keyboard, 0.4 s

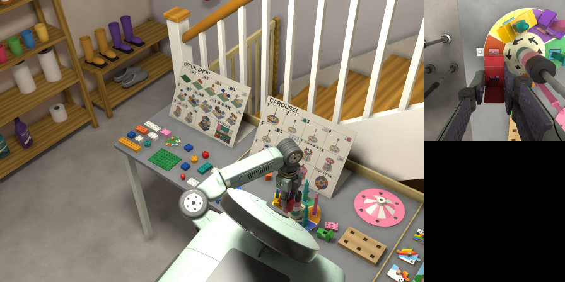R 195 1279 1062, 1 100 -1, 65 0 76, 23. Base. Camera 1448, -4 67 74, 100 6 0

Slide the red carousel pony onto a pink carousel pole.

> f40 x8
